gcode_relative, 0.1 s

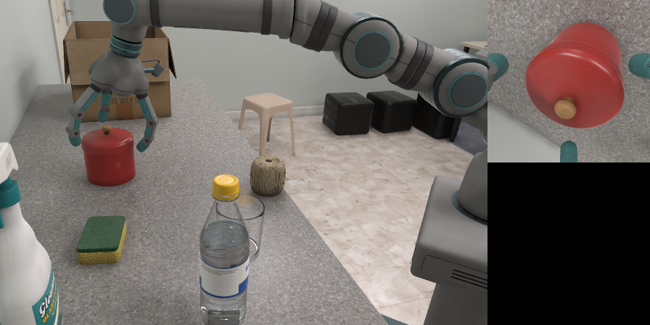R 794 324 106, 27 11 -96, -78 61 -15, 133, tips 0 -77 179, 66 38 179, -66 38 179. Camera 152 920 448, 41 -80 -44, -88 -47 4

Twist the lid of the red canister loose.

G91 G1 X-0.3 Y-0.1 Z-5.6 A-0.1 B0.2 C0.0 S133.9
